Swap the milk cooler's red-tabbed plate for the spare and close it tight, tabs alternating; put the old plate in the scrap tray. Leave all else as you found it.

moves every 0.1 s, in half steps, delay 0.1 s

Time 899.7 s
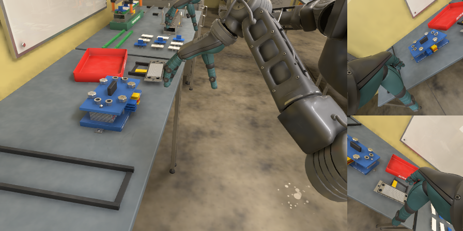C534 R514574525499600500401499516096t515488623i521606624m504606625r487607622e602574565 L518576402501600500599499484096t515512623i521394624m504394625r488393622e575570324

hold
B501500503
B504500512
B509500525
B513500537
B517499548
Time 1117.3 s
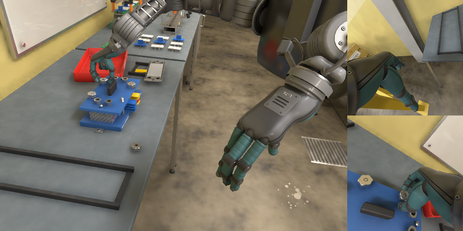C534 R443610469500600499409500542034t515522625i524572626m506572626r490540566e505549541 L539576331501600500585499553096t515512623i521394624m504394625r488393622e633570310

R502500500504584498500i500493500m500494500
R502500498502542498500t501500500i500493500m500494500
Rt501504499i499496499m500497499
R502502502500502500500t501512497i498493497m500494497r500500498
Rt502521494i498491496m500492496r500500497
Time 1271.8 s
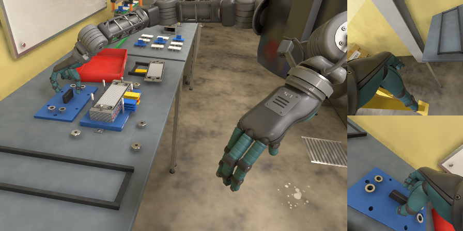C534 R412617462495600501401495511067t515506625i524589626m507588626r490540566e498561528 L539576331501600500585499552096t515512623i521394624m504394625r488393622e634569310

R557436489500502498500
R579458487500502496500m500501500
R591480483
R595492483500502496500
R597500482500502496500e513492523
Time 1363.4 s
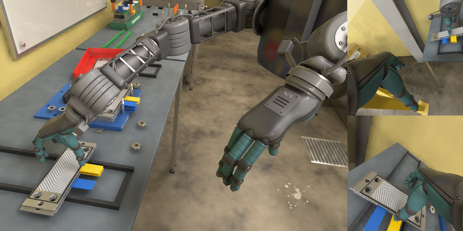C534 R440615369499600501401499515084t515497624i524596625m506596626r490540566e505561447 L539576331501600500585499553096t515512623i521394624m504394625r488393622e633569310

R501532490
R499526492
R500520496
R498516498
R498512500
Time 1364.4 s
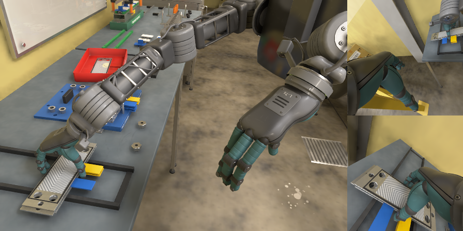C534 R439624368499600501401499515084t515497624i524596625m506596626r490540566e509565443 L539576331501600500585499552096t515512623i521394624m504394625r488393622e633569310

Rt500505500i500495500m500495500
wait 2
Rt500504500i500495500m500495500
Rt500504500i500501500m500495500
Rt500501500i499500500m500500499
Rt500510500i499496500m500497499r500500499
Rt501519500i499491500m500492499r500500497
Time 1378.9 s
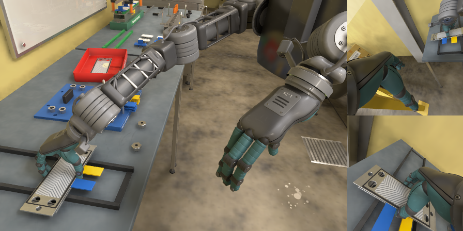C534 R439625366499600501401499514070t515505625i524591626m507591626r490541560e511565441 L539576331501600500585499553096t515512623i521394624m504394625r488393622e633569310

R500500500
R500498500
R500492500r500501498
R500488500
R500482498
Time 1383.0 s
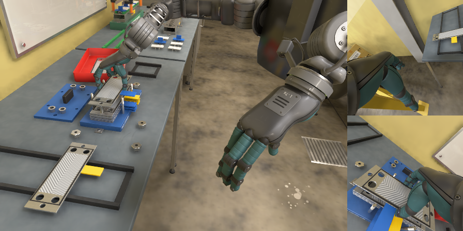C534 R454610454497600500401497514070t515505625i524591626m507591626r490542556e504557539 L539576331501600500585499553096t515512623i521394624m504394625r488393622e633569310

R500508502
R500508500
R500506500
R500504500
hold
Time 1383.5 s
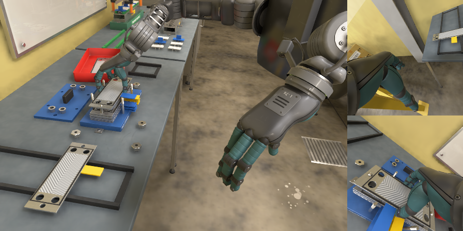C534 R454612454497600500401497514070t515505625i524591626m507591626r490542556e504557540 L539576331501600500585499552096t515512623i521394624m504394625r487393622e633569310

hold
hold
R498502500
R498508500502502500500
R500512500
R500512500500500500500
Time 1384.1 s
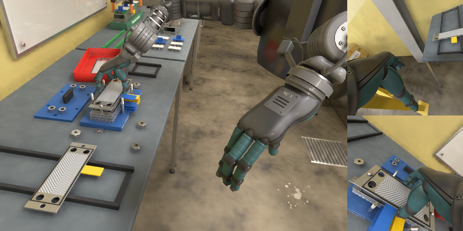C534 R454613454497600500401497515070t515505625i524590626m507590626r490542556e504558539 L539576331501600500585499553096t515512623i521394624m504394625r488393622e633569310

R500510500
R500508500
R500508498
R498506498
hold
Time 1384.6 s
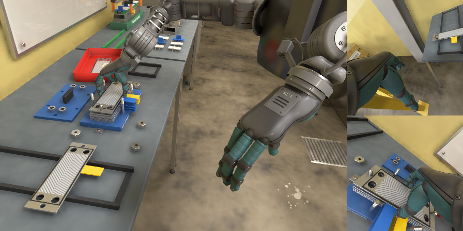C534 R454616454497600500401497514070t515505625i524590626m507590626r490542556e504559539 L539576331501600500585499553096t515512623i521394624m504394625r488393622e633569310

R500502500i500488500m499489499r500501500
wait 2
Rt501512500i500494500m500494499
Rt500499500i499500500m501500500r500499500
Rt500498500i500502500m500502500
Rt500496500i500504500m500504500
Rt500494500i500506500m500506500r500499502
Rt501494500i500504500m500504500r500499505
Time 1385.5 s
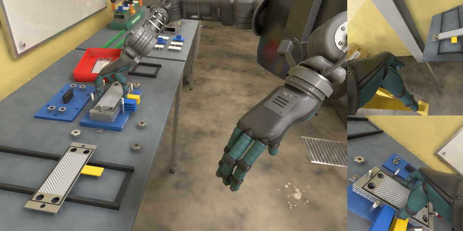C534 R454616454498600500401498515077t514501624i524594626m507593626r490542556e504559539 L539576331501600500585499553096t515512623i521394624m504394625r488393622e633569310

Rt501495500r500500507
Rt501497500r500499506
R500500502r500499505
R500498502
R500498502t500501500r500500502
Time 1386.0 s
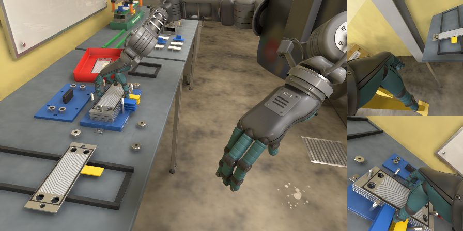C534 R454616454497600500401497514087t515495624i524597626m507596626r490540564e504559539 L539576331501600500585499553096t515512623i521394624m504394625r488393622e633569310

Rt500502500r500500501
Rt500502500
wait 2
R500468498
R497440490e496480497
R491442457e475486461
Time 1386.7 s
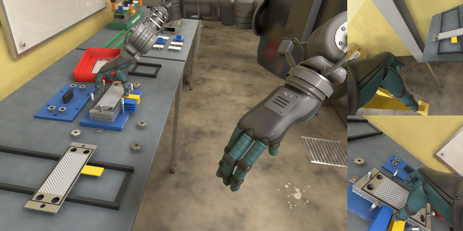C534 R454612454497600500401497515084t515497624i524597626m507596626r490540566e504558539 L539576331501600500585499552096t515512623i521394624m504394625r488393622e633569310

R486464419e457496425
R483484395e452508405
R481492391
R483500391
R483500391502500500500
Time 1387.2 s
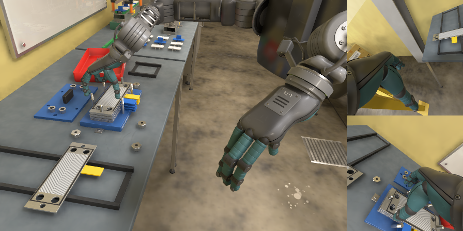C534 R450605431498600500401498515084t515497624i524597626m507596626r490540566e495557521 L539576331501600500585499553096t515512623i521394624m504394625r488393622e633569310

R481500390
R481500388500500500500
R481500390e497496390
R481498391e505492389
R481498391e515494385
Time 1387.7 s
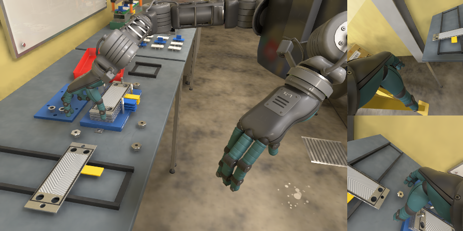C534 R445605402499600501401499515084t515497624i524597626m507596626r490540566e490559491 L539576331501600500585499553096t515512623i521394624m504394625r488393622e633569310

R481500390e526498382
R481508390e538496377
R481522395e552502375
R487542421e552512399
R492556449498500500500e546516426
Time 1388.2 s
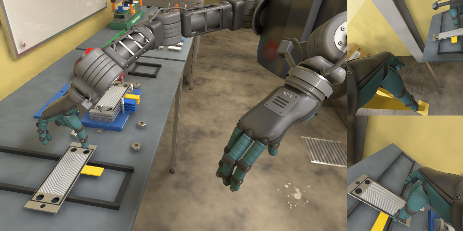C534 R440608374500600501401499515084t515497624i524597626m507596626r490540566e499558458 L539576331501600500585499553096t515512623i521394624m504394625r488393622e633569310

R493554477
R495536493
R498518500
hold
hold
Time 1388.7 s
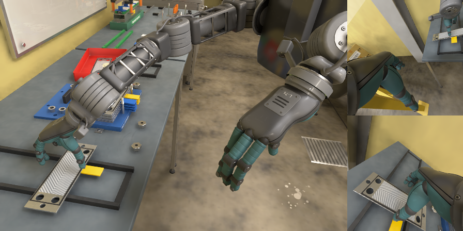C534 R440617369500600501401500515084t515497624i524597626m507596626r490540566e506561447 L539576331501600500585499552096t515512623i521394624m504394625r488393622e634569310

R498516498
R497528494500498502500
R501532494
R500528496
R500524498
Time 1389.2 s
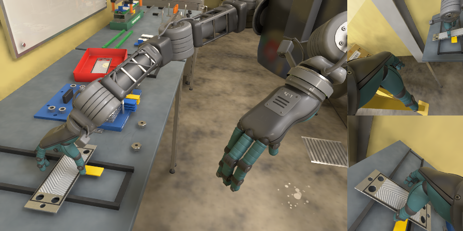C534 R440623368499600501401499514084t515497624i524597626m507596626r490540566e508563445 L539576331501600500585499553096t515512623i521394624m504394625r488393622e634569310

R500516498
R498510500
R498508500
R500504502
hold
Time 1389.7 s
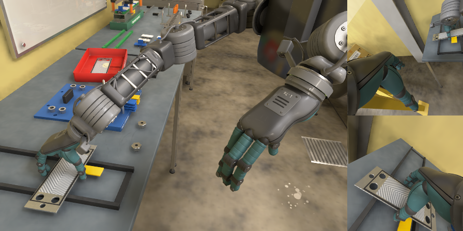C534 R439627368499600501401499514084t515497624i524597626m507596626r490540566e510565443 L539576331501600500585499553096t515512623i521394624m504394625r488393622e634569310

R500500504
hold
Rt500505500i500495500m500496500
hold
Rt500505500m500495500
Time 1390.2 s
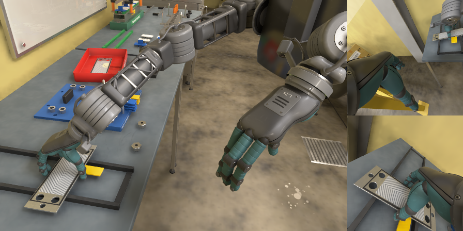C534 R439627368499600501401499514080t515499625i524594626m507595626r490540566e509566444 L539576331501600500585499552096t515512623i521394624m504394625r488393622e634569310

Rt500504500i500496500m500495500
Rt500505500i500495500m500495500
Rt499500500m500500499
Rt500508500i500497500m500497499
Rt500518500i499494500m500493499r500500497
Rt501527499i499490501m500489500
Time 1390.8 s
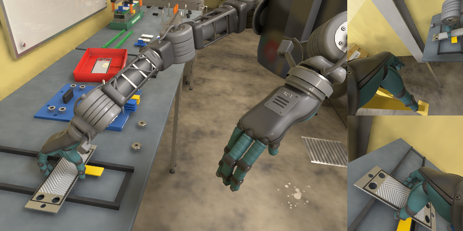C534 R439627368499600501401499514073t515502624i524590625m506590625r490540566e509566444 L539576331501600500585499553096t515512623i521394624m504394625r488393622e634569310

Rt501525499m500489499r500500497
Rt502525498i499487500m499486499r500500497
hold
Rr500500497
hold
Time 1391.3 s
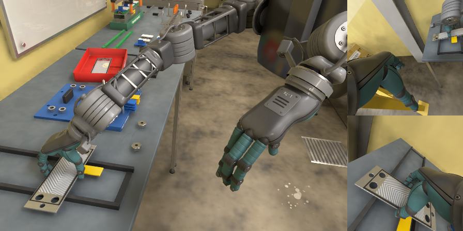C534 R439627368499600501401499514070t515504625i524590626m506590625r490540561e509566444 L539576331501600500585499553096t515512623i521394624m504394625r488393622e634569310

Rm500487498r500501497
hold
R500496500
R500492498t501525498r500501498
R500486498
